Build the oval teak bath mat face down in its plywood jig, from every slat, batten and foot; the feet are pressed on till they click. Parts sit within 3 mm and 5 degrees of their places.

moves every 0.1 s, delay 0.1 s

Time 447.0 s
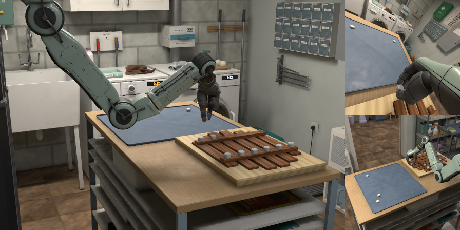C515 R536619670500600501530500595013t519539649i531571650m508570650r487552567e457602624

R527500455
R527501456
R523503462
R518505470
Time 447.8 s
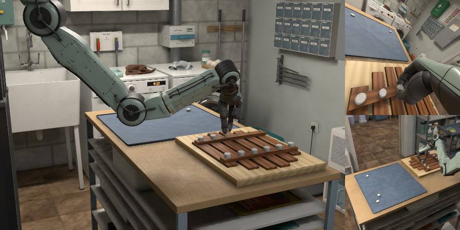C515 R552622644500600500530500595013t519539649i531571650m508570650r487552567e468595611

hold
hold
R500502500
R501505501
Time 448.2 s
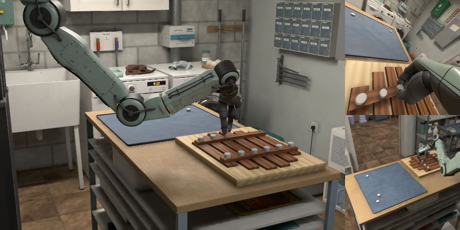C515 R552622644500600500530500595013t519539649i531571650m508570650r487552567e467596611

R501506501
R500506500
R500506499
R500505500
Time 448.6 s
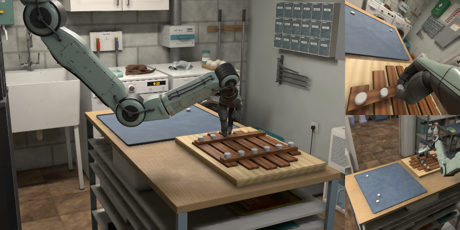C515 R552625644500600500530500595013t519539649i531571650m508570650r487552567e467596611

R500503500
Ri499495499m500493497
hold
hold
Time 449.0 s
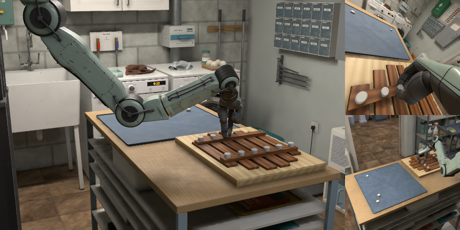C515 R552626644500600500530500595013t519539649i531571650m508570650r487552567e466596611

Rt500505499i500497499m499497499
Rt499500500i500500499m499500500
Rt500499500i500501500m500501500
hold
Rt500499500i500501500m500501500
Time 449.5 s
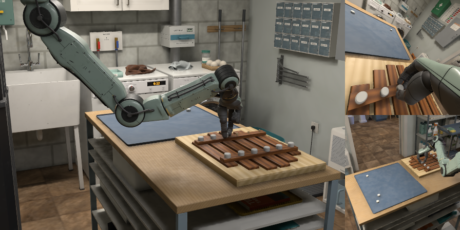C515 R552626644500600500530500595016t519537649i531572650m508571651r487552567e466596611

Ri500501500m500501500
Rt500495500i500505500m500506500r500500501
Ri500505500m500509499r500498506
Rt501498500m500506500r500497508
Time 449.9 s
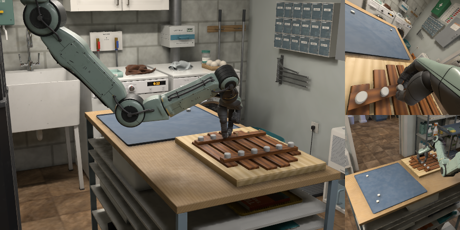C515 R552626644500600500530500595020t519535649i531574650m508573651r487552568e466596611

Rm500502500r500497508
R499495500m500499500r500499506
R499486500t500501500r500500504
R503484507
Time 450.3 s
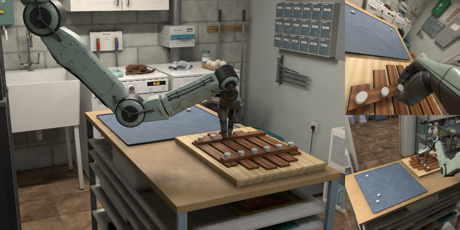C515 R552625644500600500530500595027t520533649i531578650m508579650r487548577e466596611

R507491518
R507501519r500500501
R504506509
R501509502
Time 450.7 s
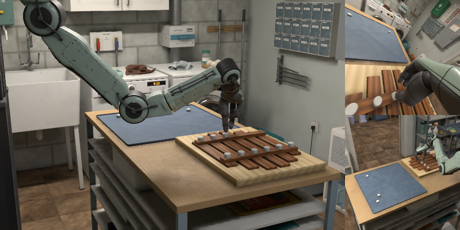C515 R554621650500600500530500595026t520534649i531578650m508579650r487548579e469594614

R500513499
R499518499
R500524500t499499500
R500526501
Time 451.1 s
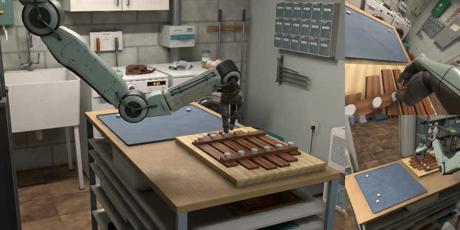C515 R554623650501600500531500595023t520536648i531578650m508579650r487548580e469593614

Rt499497501
hold
Rt499496502
R500525501
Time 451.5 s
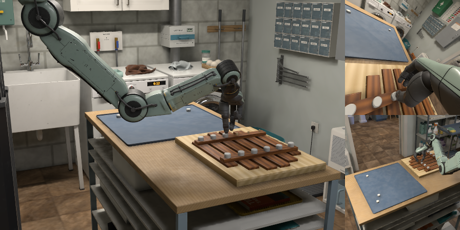C515 R554623650501600498531502595024t520536647i531578650m508579650r487548580e470593615

R500520501
R500510500t499496502
R495500504t499495502
R487489511
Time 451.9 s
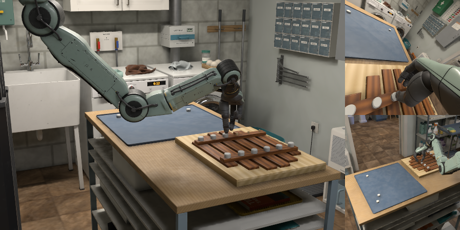C515 R554623650500600498530502595024t519535648i531578650m508579650r487548580e470593615

R476484519502497499500
R465488527501492499500t501501500
R460497532501489500500t501503499
R460501534500489501500
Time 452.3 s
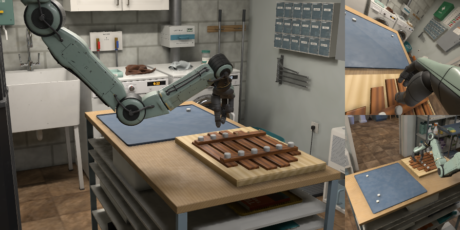C515 R544618658501600500525500597028t519531650i531578650m508579650r487548580e465597618

R461501534500489501500
R460500533500489501500
R459500533500489501500
R460500534501489501500
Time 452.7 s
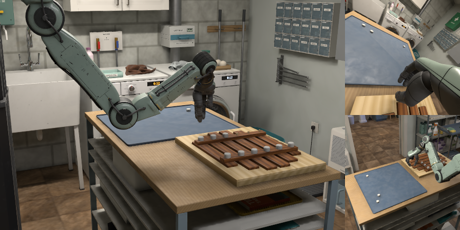C515 R527618673501600499508500600025t519534649i531578650m508579650r487548580e457603624

R460501534501489501500
R460501533500489501500
R461501533500489500500
R461500533500489500500
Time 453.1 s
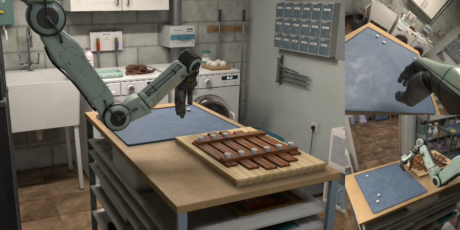C515 R509618689500600500491500600025t519534649i531578650m508579650r487548580e449606630

R460500533500489501500
R460500533501489501500
R460500533501489501500
R461500533500489501500
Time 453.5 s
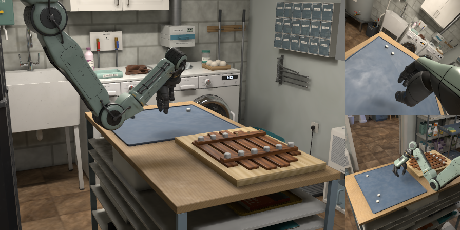C515 R491618704501600500474501597025t519534649i531578650m508579650r487548580e443607637

R461500533500489501500
R461500533501490500500
R460500533501490500500
R460500533501489501500
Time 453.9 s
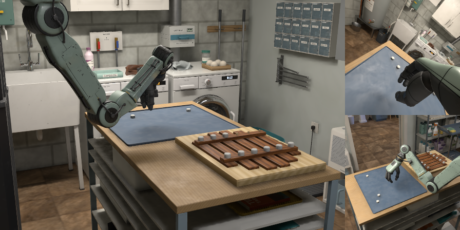C515 R473619719501600499459501591025t519534649i531578650m508579650r487548580e437607644

R461500533501489501500
R461501533500489501500
R461502533500489500500
R461505533501490500500
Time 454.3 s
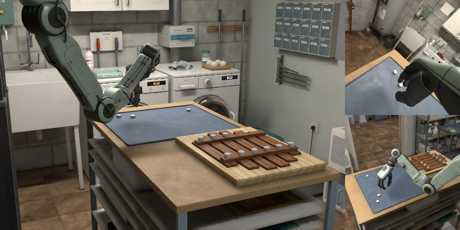C515 R456619734500600499443501582025t519534649i531578650m508579650r487548580e433605653

R465512529501492501500
R473521522501495501500
R484524513501497500500
R494520505
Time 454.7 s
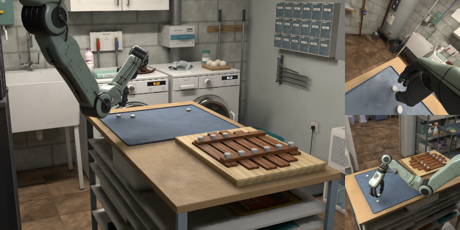C515 R440624747500600499434501575025t519534649i531578650m508579650r487548580e427603660

R500512500
R501505499
hold
hold
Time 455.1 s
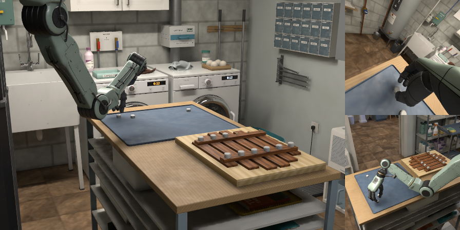C515 R439630748500600500433500574025t519534649i531578650m508579650r487548580e426605659

R500505500
R500510501
R500512501
R500511500
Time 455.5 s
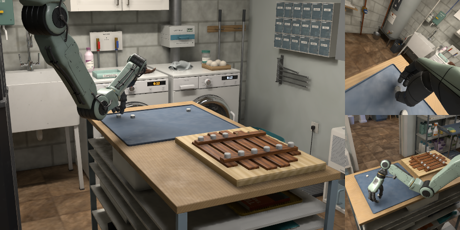C515 R439632748500600500433500574025t519534649i531578650m508579650r487548580e426605658

R500510499
R501509500
R501505500
hold
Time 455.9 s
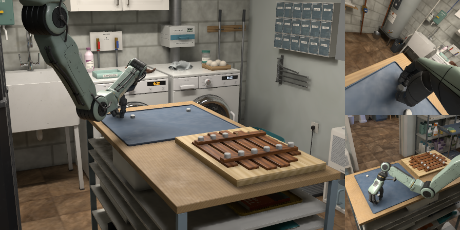C515 R439637748500600500433500574025t519534649i531578650m508579650r487548580e425606657

hold
hold
hold
Ri499500500
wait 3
Rt500501500i500499500m500498500
Rt500504500i500495500m500495500
Rm500494500
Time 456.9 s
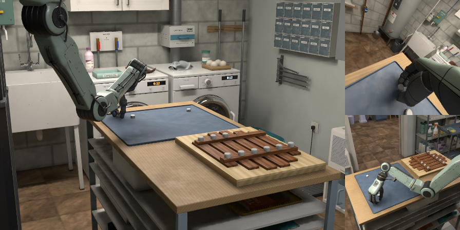C515 R439637748500600500433500574024t519535649i530578650m508578650r487548580e425606657

Rt500505500i500495500m500494500
Rt500505500i500495500m500494500
Rt500500499i500495500m500499500
Rt500502499i500499499m500498499
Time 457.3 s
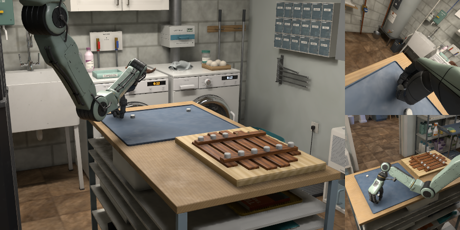C515 R439637748501600500433500574015t519537649i530572650m508572651r487548580e425606657

Rt501507498i500498499m500497498r500500499
R500500500t501512498i500498499m500495498r500500496
Rt501512497i499496499
R499499500i499495498m500495498r500500496
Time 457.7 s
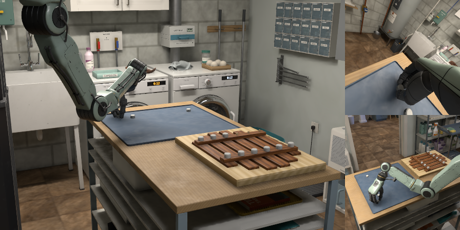C515 R439637748500600500433500574014t520539649i531572650m508571650r487548577e425606657

R500491500r500500497
R501480499r500500497
R510469495m499494498r500500497
R520463490500501500500r500501497
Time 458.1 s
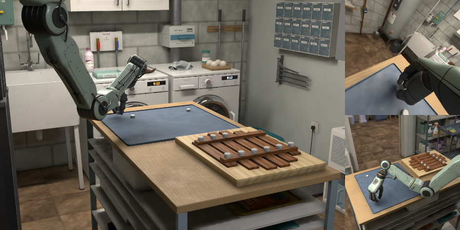C515 R439631748500600500433500574014t520539648i531572650m508571650r487548573e426605658

R533468484500503501500
R542479479500505501500r500501497
R548489476499507500500
R549496475499507500500
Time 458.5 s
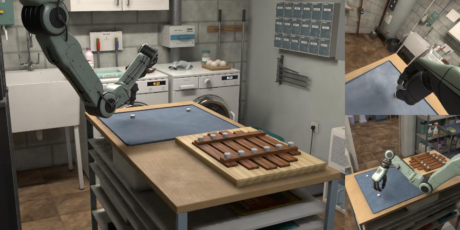C515 R455619740500600501437499578013t520539648i531572650m508571650r487550570e433602658

R548499474499507500500r500501498
R547500472499507500500
R547500472500507499500
R547500471500507499500
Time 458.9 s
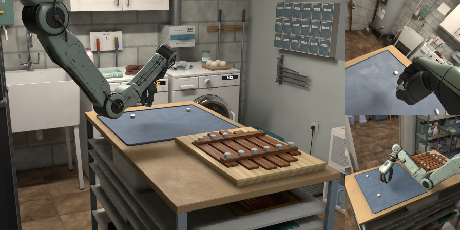C515 R477618728499600500446499584013t520539648i531572650m508571650r487551567e442601653

R546500470499507500500
R545500470499507500500
R544500469500507499500
R544500468500507499500
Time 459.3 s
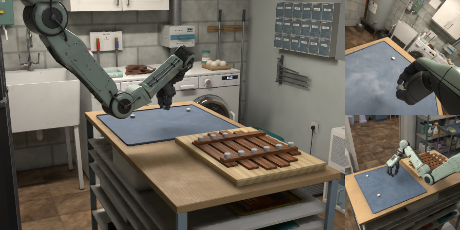C515 R497618714499600500456499590013t520539648i531572650m508571650r487551567e451599646

R544500467500507499500
R543500466499507499500
R542500465499507500500
R541499465500507500500
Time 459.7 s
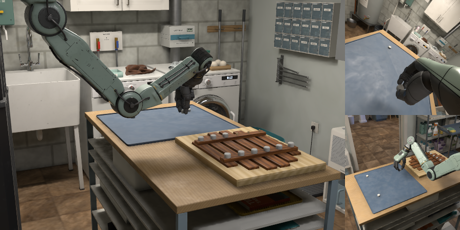C515 R516619699499600500466500594013t520539648i531572650m508571650r487551567e460596639

R541500464500508499500
R540500464499508499500
R539500463499507499500
R539499462500507499500
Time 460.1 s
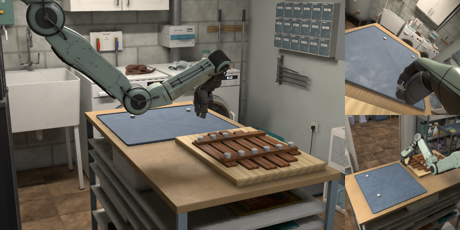C515 R535619683499600500477500597013t520539648i531572650m508571650r487551567e469591632

R538499461500508499500
R537500460500508499500
R536500459500507500500
R535500460499507500500
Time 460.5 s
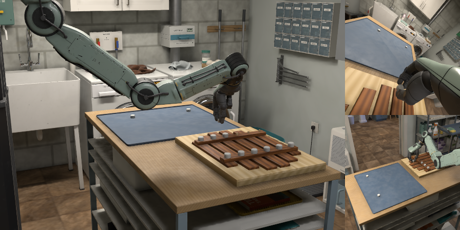C515 R551619665499600501489499599013t520539648i531572650m508571650r487551567e477584623

R530502464499506499500
R523505471
R513507483500502499500
R504508495
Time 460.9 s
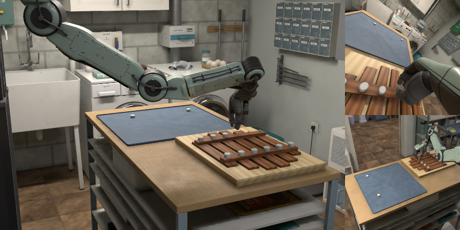C515 R563620650499600500496499600013t520539648i531572650m508571650r487551567e485575615

R500505501
hold
hold
hold
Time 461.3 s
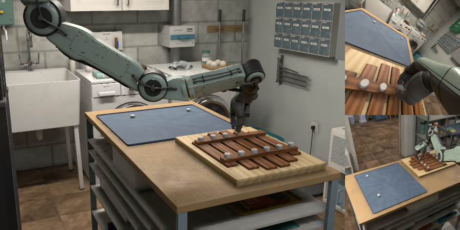C515 R564622649500600500496500600013t520539648i531572650m508571650r487551567e485575614

R500503500t499510498r500501500
R500505501
R500506501
R500506500
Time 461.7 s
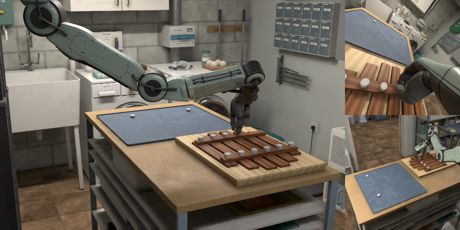C515 R564623650500600500496500600013t519539649i531571649m508571650r487551567e485575614

R500506500
R500507500t502501500i500499501r500500501
Rt502501500r500499502
Ri500499500
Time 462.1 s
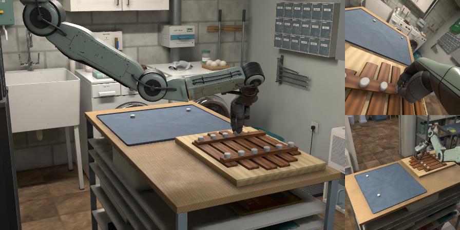C515 R564624650500600501496499600001t518548647i530569649m507567649r487552568e485575614

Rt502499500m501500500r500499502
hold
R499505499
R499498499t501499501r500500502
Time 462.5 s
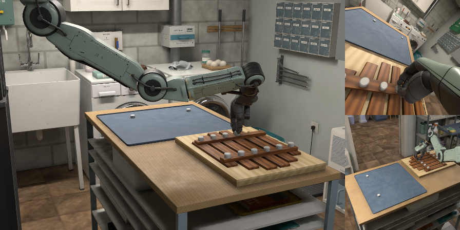C515 R564624650500600500496500600002t519547646i531569649m508568649r487550570e485575614

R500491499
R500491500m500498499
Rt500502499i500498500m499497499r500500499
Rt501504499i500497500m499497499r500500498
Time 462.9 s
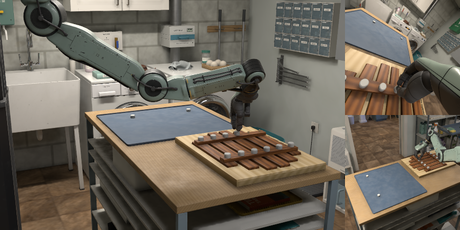C515 R564622649500600500497500600002t520547647i530567649m508567649r487550572e485575614

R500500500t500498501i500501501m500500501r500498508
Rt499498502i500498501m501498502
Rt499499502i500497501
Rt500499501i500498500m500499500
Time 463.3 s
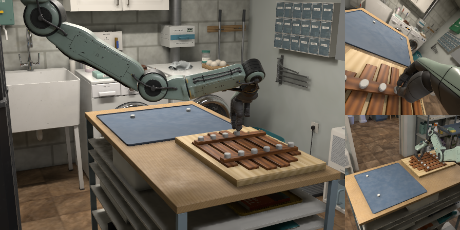C515 R564622649500600500496500600000t519546648i530566650m508565650r487548579e485575614

Rt500494501i500507500m500508500
Rt500490500i500511500m500512500
Rt500489500i500513500m500513500
hold
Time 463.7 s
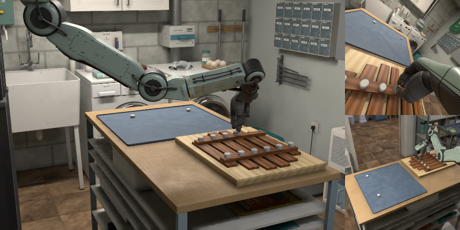C515 R564622649500600500496500600014t519540649i530572650m508573650r487548579e485575614

hold
hold
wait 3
R500499500
R500499508
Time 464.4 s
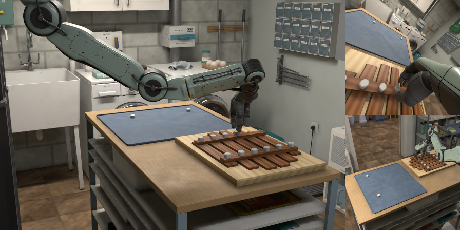C515 R564622649500600500496500600025t519534649i530578650m508578650r487548579e485575614

R500499520
R500502520
R501506510
R500510502
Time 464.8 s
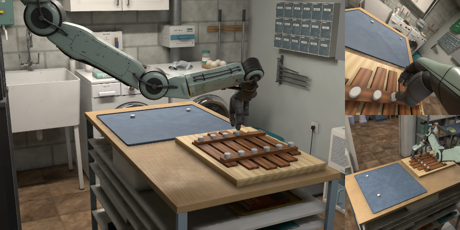C515 R564622656500600500496500600025t519534649i530578650m508578650r487548579e486574617

R500513499
R499519499500500500500
R499524500
R499526501t499497501
